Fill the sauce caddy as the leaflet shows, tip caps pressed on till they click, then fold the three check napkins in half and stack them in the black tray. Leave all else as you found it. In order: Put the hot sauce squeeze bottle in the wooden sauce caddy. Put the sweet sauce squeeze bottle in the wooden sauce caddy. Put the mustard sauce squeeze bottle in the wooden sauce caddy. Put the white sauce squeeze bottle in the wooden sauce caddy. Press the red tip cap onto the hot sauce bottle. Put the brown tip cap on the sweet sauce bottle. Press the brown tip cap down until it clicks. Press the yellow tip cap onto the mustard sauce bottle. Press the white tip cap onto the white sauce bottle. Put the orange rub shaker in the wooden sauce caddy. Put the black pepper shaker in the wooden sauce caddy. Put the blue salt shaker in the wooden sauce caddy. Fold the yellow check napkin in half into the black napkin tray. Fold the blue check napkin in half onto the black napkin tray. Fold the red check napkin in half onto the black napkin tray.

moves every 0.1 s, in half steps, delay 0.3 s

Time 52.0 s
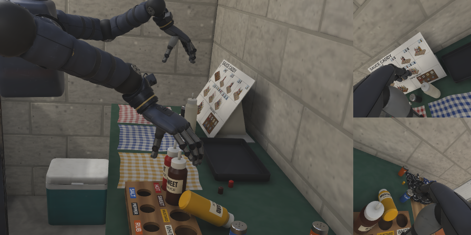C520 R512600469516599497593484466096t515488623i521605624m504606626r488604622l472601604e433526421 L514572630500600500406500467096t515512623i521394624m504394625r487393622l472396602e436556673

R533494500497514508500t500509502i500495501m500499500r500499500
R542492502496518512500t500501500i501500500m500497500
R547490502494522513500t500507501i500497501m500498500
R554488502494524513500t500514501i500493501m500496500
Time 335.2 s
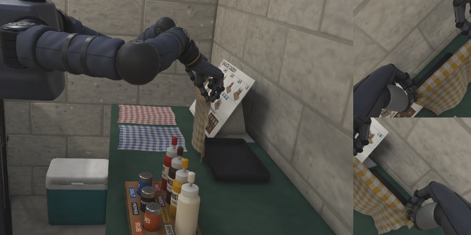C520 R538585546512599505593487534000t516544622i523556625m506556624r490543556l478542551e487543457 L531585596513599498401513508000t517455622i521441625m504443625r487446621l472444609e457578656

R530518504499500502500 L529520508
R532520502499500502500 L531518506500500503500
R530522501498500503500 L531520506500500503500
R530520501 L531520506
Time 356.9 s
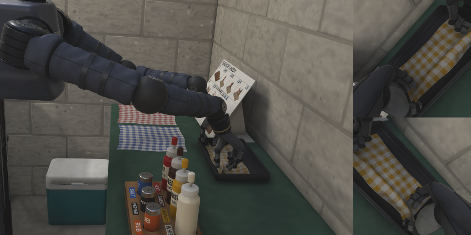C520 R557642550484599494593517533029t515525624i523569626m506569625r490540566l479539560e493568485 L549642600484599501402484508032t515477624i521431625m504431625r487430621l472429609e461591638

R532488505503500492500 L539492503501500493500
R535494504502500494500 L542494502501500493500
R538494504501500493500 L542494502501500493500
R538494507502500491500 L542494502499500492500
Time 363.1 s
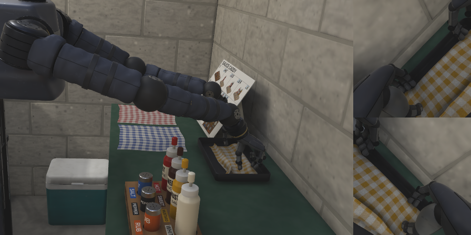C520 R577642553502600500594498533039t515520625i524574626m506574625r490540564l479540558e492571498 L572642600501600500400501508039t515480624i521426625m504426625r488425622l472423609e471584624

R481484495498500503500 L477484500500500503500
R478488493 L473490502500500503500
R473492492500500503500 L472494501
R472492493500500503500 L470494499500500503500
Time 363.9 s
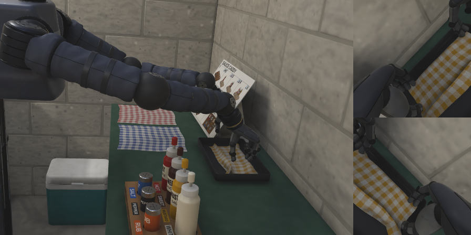C520 R570635551498600500594502533040t515519625i524574626m506574625r490540566l478539560e493566487 L564635600499600500400499508040t515481624i521426625m504426625r488425622l472423609e466586634

R491498498 L492498501
hold
hold
hold
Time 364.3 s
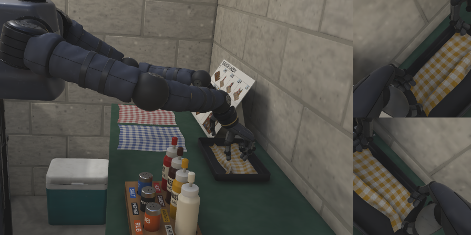C520 R566634550497600499594503533040t515519625i524574626m506574625r490540566l478539560e493566483 L559634601497600500400497508040t515481624i521426625m504426625r488425622l472423609e464588638

R499508502 L498506499
R496514502 L495514496
R496520502501500498500e499504502 L494522495
R496524502 L494524495501500498500
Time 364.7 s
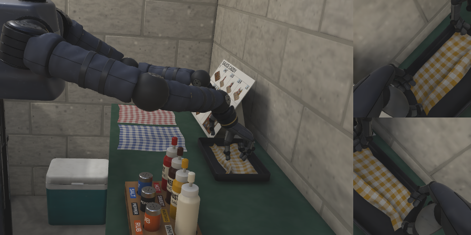C520 R565634550497600499594503533040t515519625i524574626m506574625r490540566l478539560e493566482 L559634601497600500400497508040t515481624i521426625m504426625r488425622l472423609e463588638

R496524502501500498500 L492524497500500497500
R493526502501500498500 L492524497500500497500
R495524503 L494524498
R496524502 L494524498
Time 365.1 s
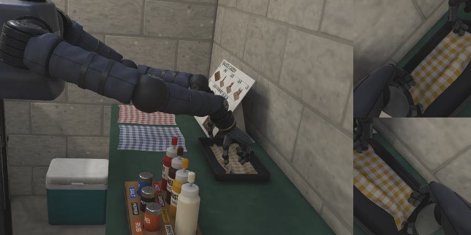C520 R565639551498600499594502533040t515519625i524574626m506574625r490540566l478539560e493567483 L557639600498600500400498508040t515481624i521426625m504426625r488425622l472423609e462590637

R498518499 L496520499
R500516500 L500516500
R500512500 L501510498
R500508500 L500508500
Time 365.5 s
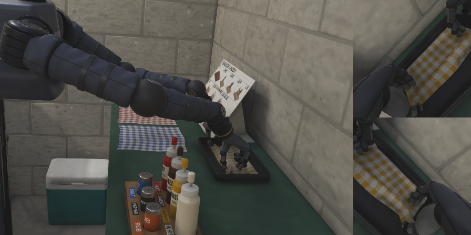C520 R564644551498600500594502533040t515519625i524574626m506574625r490540566l478539560e492570484 L556644599499600500400499508040t515481624i521426625m504426625r488425622l472423609e460592637

R500502500500500497500
hold
R498500499500500500500
Rt500502500i500499500m500499500 Lt500499500r500502500l501502500
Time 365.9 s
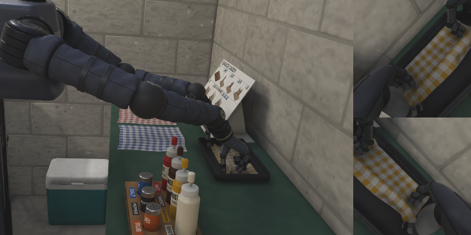C520 R564646551499600500594501533040t515519625i524574626m506574625r490540566l478539560e491572485 L556646599499600500400499508040t515481624i521426625m504426625r488425622l472423609e460593636

Rt500506499i500497499m500497499r500500499l501500499 Lt500494500i500502500m500502500
Rt500504500i500496500m500496500r499500500l501500500 Lt500496500i500503500m500504500r500503500l500503500
Rt501509498i500495499m500496499r500500499l500501499 Lt500493499i500504500m500503500r500503500l500503500
Rt500500501i500499500m500499500r500500501l500501500 Lt501483496i500509498m500505498r500502500
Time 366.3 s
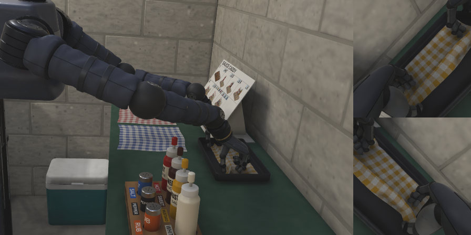C520 R564646551499600500594501533039t515520625i524574626m506574625r490540566l478539560e491572484 L556646599499600500400499508039t515480624i521426625m504426625r488426622l472424609e460593636

Rt500498500 Lt500501500i500501500m500501500
Rt499498501i500499501m500498501l500500501 Lt499505501r500502500l500502500
Rt500505499i500498500m500498500r500501500l500499500 Lt499503501i500500501m500500501
Rt500501500i500498500 Lt500503501i500499500m499500500
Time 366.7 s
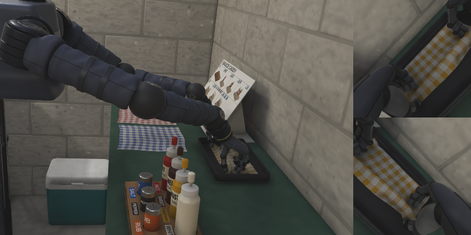C520 R564646551499600500594501533029t515526624i524570625m506570625r490540566l479540559e491572484 L556646599499600500400499508020t516467622i521433624m504431624r488429622l473427609e460593636

Lt500496499i500502499m500502499
Lt500500501i500502500m500503500r500502500l500502500
Rt500506499i500497500m500498500r500500499 Lt500495499i500503500m500501500
Rt500502500i500498500r500499500 Lt500501501i500500501m500501501l500502500
Rt501509498i500496499m500496499r500500499l501501499 Lt500501500i500500501m500501500
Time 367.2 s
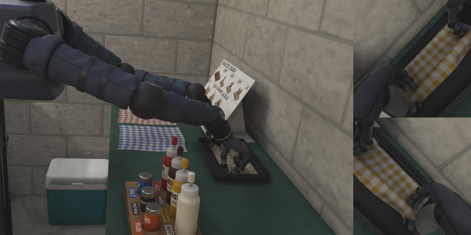C520 R564646551499600500594501533027t515526624i524568625m506568625r490541566l478539559e491572484 L556646599499600500400499508027t515473624i521432625m504431625r488431622l472429609e460593636

Rt500500501i500498500m500498500r500500501l501500500 Lt500500501i500502500m500503500r500503500l500503500
Rt500506499i500496499m500497499r500500499 Lt500494499i500504499m500502499
Rt499497501i500500501m500500501r500500501l500500501 Lt500499500i500502500m500501500r500502500
Rt500506498i500497499m500497499r500500499l500500499 Lm500501500
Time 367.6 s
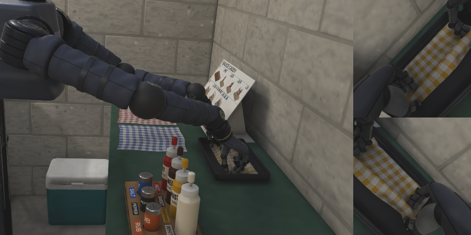C520 R564646551499600500594501533021t515530624i524566625m506566625r490540565l479539559e491572484 L556646599499600500400499508024t515472624i521433626m504433625r488433622l472431609e460593636

Rt500499501i500499501m500498501r500500501l500500501 Lt500500501i500502500m500502500r500502500l500502500
Rt500503500i500499500m500499500r499500500l500501500 Lt501494499i500503499m500501500
Rt500497501m500500501r500500501l500500501 Lt500499500i500501500m500502500
hold
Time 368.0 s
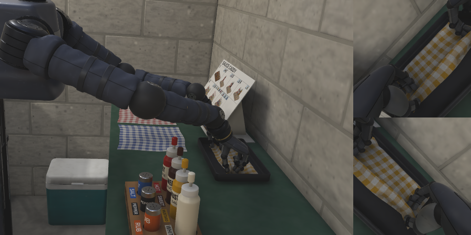C520 R564646551499600500594501533016t515532624i524563625m506564625r490540566l479539559e491572484 L556646599499600500400499508019t515470624i521436626m504435625r488435622l472433609e460593636

Rt500498500m500501500 Lt500501500i500501500m500502500r500502500l500502500
Rt500505499i500498500m500498499r500500499l500500499 Lt500495499i500502499m500501500
Rt500501500i500499500m500498500r499500500l500500499 Lt499500500i500501500m500499500r500501500
Rt501506498i500497499m500497499r500500499 Lt500495499i500503500m500501500
Rt500498501i500500501m500500501r500500501 Lt501490497i500506499m500503499r500505500l500505500
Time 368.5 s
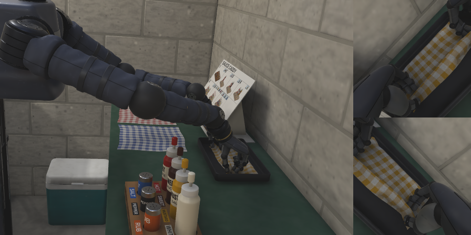C520 R564646551499600500594501533016t515532624i524562625m506563625r490540566l479539560e491572484 L556646599499600500400499508015t515468624i521438625m504438625r488438622l472436609e460593636

Rt500504499i500498499m500498499r500500499 Lt500502500i500499500m500499500r500501500l501500500
Rt501509497i499495498m500496498r500500497l501500497 Li500498500m500500501r500499500
Rt501510497m500495498 Li500497501m500500501
Rt500504499i500498500m500498500r500500497 Lm500501500l500499500
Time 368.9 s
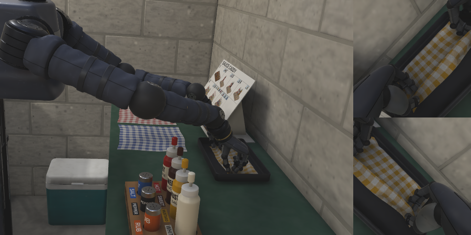C520 R564646551499600500594501533009t516536623i524560625m506560625r490540566l478539559e491572484 L556646599499600500400499508007t515462623i521442625m504439625r488440622l472438609e460593636

R500498500t500501500r500500497l501501498
Rt500499500l501501498 Lt500500501
Rt500498501i500500501m500501501r500500497l500500498
Rt500497501i500501500r500501498l500501498
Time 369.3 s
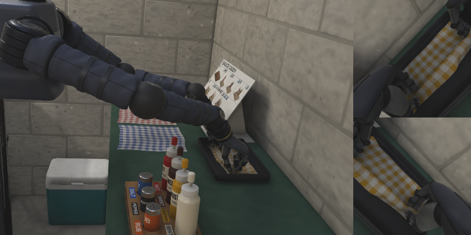C520 R564646551499600500594501533001t516541622i523557624m506557624r490540563l479539556e491572484 L556646599499600500400499508013t515467624i521439625m504439626r488439622l473437609e460593636

Ri500501500l500501500
Rt500498501i500501500r500501501l500500501
Rt499498501m500501500r500500502l500499502
Rr500500503l500499502
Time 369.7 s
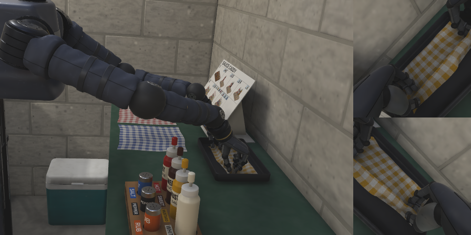C520 R564646551499600500594501533003t516539623i523557625m506558625r490540560l479540554e491572484 L556646599499600500400499508013t515467625i521439626m504439625r488439622l473437609e460593636

R500498500t500499500i500502500r500499506l500499505 Lt500497499i500501499r500502500l500502500
Rt500503499i500499500m500498499r500500504l500500503 Lt501492498i500504499m500501500
R500496500t500503501i500497501m500496501r500500503l500500503 Lt500494500i500505500m500505500r500505500l500505500
Rt500502501i500497501 Li500503500r500505500l500505500
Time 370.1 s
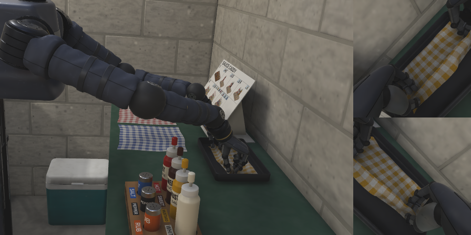C520 R564646551499600500594501533007t515537624i523558625m506559625r490541562l479539556e491572484 L556646599499600500400499508013t515467625i521439626m504439625r488439622l473437609e460593636

R500496500t500502501i500496501m500496501 Lt500498501i500504500m500505500r500505500l500505500
Rt500505500i500494500m500494500 Lt500496500i500504500m500505500r500505500l500505500
Ri500493499m500494499 Lt500495500i500504500m500505500r500505500l500505500
Rt500508499i500492498m500493499 Lt500494500i500505500m500505500r500505500l500506500
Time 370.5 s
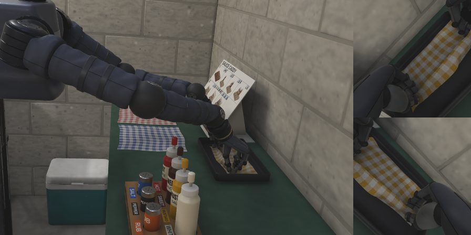C520 R564645551499600500594501533002t515539624i523556626m506555626r490540566l478539560e492571484 L556646599499600500400499508002t515461624i521444625m504444625r488444622l472443609e460593636

Rt500510497i499494498m499495497 L500502500t500493499i500507499m500506499r500505500
Rt501518493i497490496m499491495r500500497l501500498 Lt500498499i500508498m500507499
Rt502526490i495487495m498487493 L499504502500500500500t501490497m500504498
Rt502526490r500500497l501500497 Lt502481493i498510496m501506496
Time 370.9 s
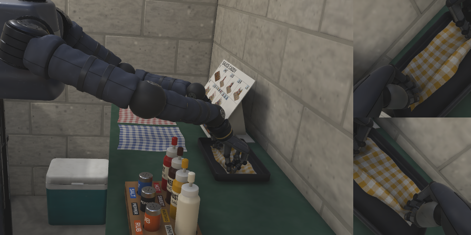C520 R564645551499600500594501533000t515538626i525552626m507552627r490540566l478539560e492571484 L556646599499600500400499508000t515460626i521445627m504447627r488450622l472449610e460593636

Rr500500497 Lt502473490i498513494m501507495
Ri497487495l501500497 Lt503473490i498514494
Rr499500497 Lm501508496
Rr499500497l500500498
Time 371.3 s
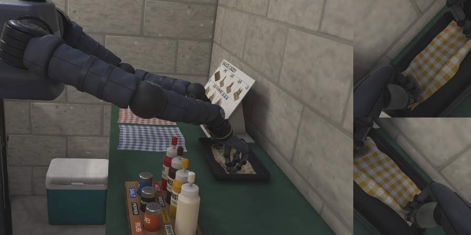C520 R564645551499600500594501533000t514537626i523552626m504552627r491540563l479539557e492571484 L556646599499600500400499508000t514460626i521447626m504449626r488453622l472451609e460593636

Rl500500498
Rr500501497l500500498
Rl500501498
hold
Rr500501499l500501499
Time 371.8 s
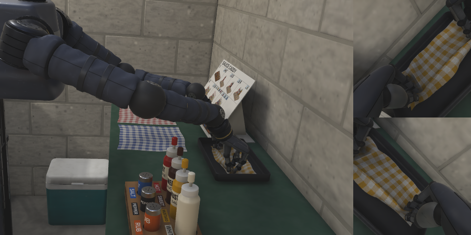C520 R564645551499600500594501533000t514537626i524551626m504552627r490540559l479539554e492571484 L556646599499600500400499508000t514459626i521445627m504448627r488453622l472451609e460593636

Rl500501499 L500502500
R500498500r500501499 L500498500
R500494500r500501499l500501499 L502494501
R501488498r499502499 L502490501
R502486501 L502486501
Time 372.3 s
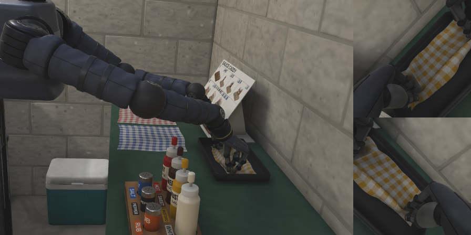C520 R564645551499600500594501533000t514537626i524551626m504552627r490541557l478541551e492571484 L556646599499600500400499508000t514459626i521445627m504448627r488453622l472451609e460593636

R502486501 L502484501
R500486500 L503482502500500497500
R501484498501500498500 L503482502
R503484500 L503484502
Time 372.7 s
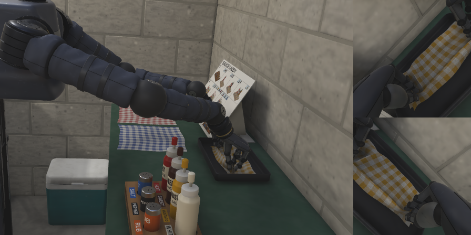C520 R564643551499600500594501533000t513537626i524551626m504552627r490543556l478542551e492570484 L557644599499600500400499508000t514459626i521445627m504448627r488453622l472451609e460593637

R503486500 L502486501e505488507
R503488500 L502486501
R500490500 L502488501
R500492500 L502492501
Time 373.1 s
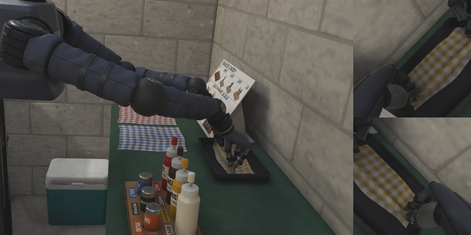C520 R564640551500600500594500533000t514537626i524551626m504552627r489543556l478542551e492569483 L557640600500600500400500508000t514459626i521445627m504448627r488453622l472451609e461592638

hold
hold
hold
hold
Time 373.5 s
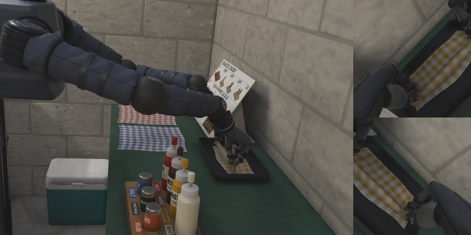C520 R565638551500600500594500533000t514537626i524551626m504552627r489543556l478542551e492568482 L558638600500600500400500508000t514459626i521445627m504448627r488453622l472451609e461590638

R500496500 L500494500
R503490500 L503490500
R504484498 L504484501
R506482499 L504482501
R506478499500500497500e506484499 L506478502
R507472501 L508474503
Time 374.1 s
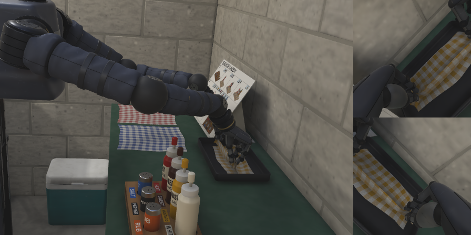C520 R565637551500600500594500533000t514537626i524551626m504552627r489543556l478542551e492568482 L558637600500600500400500508000t514459626i521445627m504448627r488453622l472451609e462590638

R508468499 L510470503500500497500
R510464500 L510466503
R508462499 L508464503
R504464498501500498500 L506462502
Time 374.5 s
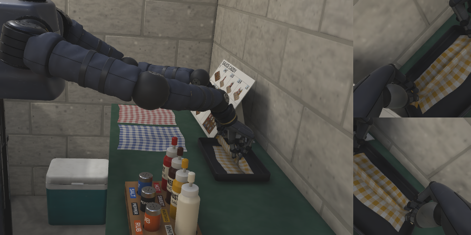C520 R567632551501600500594499533000t514537626i524551626m504552627r489543556l478542551e493565482 L560632600500600500400500508000t514459626i521445627m504448627r488453622l472451609e463588639

R501462498 L502462501501500498500
R498462499 L497462500500500497500
R494462498500500497500 L495460503
R491460498e499474482 L492460504
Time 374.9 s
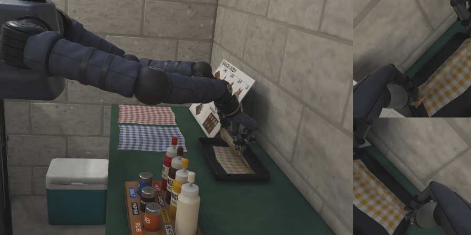C520 R568624551502600501594498533000t514537626i524551626m504552627r489543556l478542551e494561481 L562624601502600499400502508000t514459626i521445627m504448627r488453622l472451609e465585639

R490460497 L489462501501500498500
R490462497501500498500 L490464500
R490464497 L490462500500500497500
R490462497 L489462501
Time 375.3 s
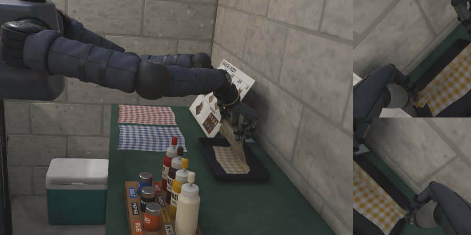C520 R567615551503600501594496533000t514537626i524551626m504552627r489543556l478542551e494557478 L560615601503600499400503508000t514459626i521445627m504448627r488453622l472451609e465583641

R487462497 L486462502
R484464498501500498500 L485464503e498484516
R482466496 L482466501
R481466495 L480466500500500500500
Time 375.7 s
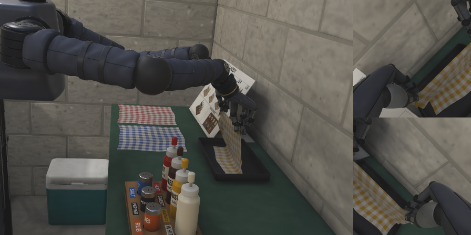C520 R565607551504600502594495533000t514537626i524551626m504552627r489543556l478542551e494553475 L558607601505600499400505508000t514459626i521445627m504448627r488453622l472451609e465581643

R479468494 L478466498
R478468495 L477468500
R478468495 L477470500
R478470495e497478488 L477472500
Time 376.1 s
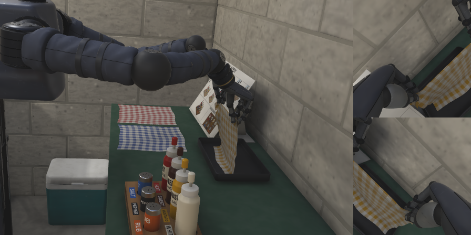C520 R561600550505600502594494533000t514537626i524551626m504552627r489543556l478542551e493550472 L554600600505600499400505508000t514459626i521445627m504448627r488453622l472451609e464578646

R480474497 L479474501
R481478495 L482478501
R484482495 L484482500
R488484496 L487484500
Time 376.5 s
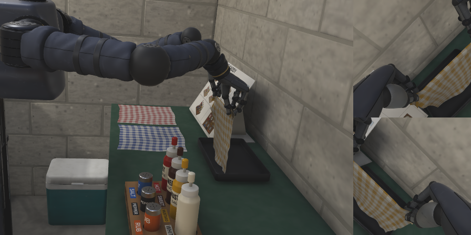C520 R556593550505600502594494533000t514537626i524551626m504552627r489543556l478542551e492546469 L550593600505600499400505508000t514459626i521445627m504448627r488453622l472451609e464576648

R492488497 L489486501
R494490498 L493490502
L496496502
hold
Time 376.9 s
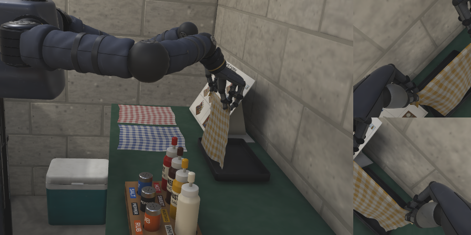C520 R553589549505600502594494533000t514537626i524551626m504552627r489543556l478542551e492544467 L546589599505600499400505508000t514459626i521445627m504448627r488453622l472451609e463575650

hold
hold
R500500497
hold
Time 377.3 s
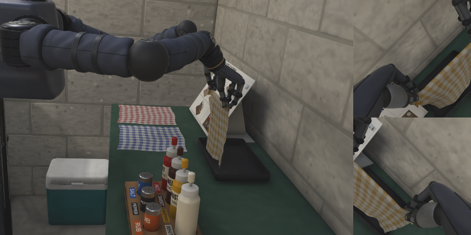C520 R552588549505600502594495533000t514537626i524551626m504552627r489543556l478542551e491543467 L546588599505600499400505508000t514459626i521445627m504448627r488453622l472451609e463575650

hold
hold
hold
hold
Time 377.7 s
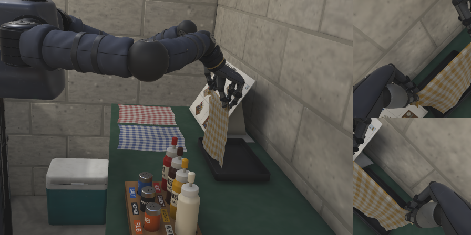C520 R552588549505600502594495533000t514537626i524551626m504552627r489543556l478542551e491543467 L546588599505600499400505508000t514459626i521445627m504448627r488453622l472451609e463575650

hold
hold
hold
hold
hold
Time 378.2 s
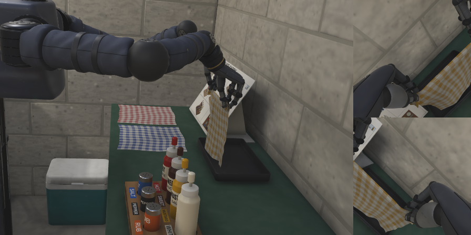C520 R552588549505600502594495533000t514537626i524551626m504552627r489543556l478542551e491543467 L546588599505600499400505508000t514459626i521445627m504448627r488453622l472451609e463575650

hold
R498500496 L497500500
R493498492 L492498497
R489496489 L488496493
R486496486 L485496490
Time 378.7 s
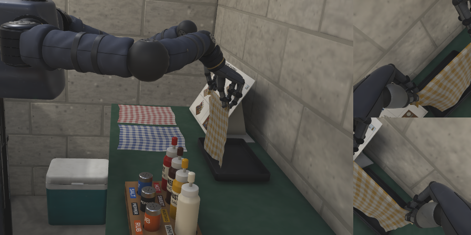C520 R552588549505600502594495533000t514537626i524551626m504552627r489543556l478542551e491543467 L546588599505600499400505508000t514459626i521445627m504448627r488453622l472451609e463575650

R482494484 L481494488
R479494481 L478494485
R476496479 L475496483
R474498475 L473500479
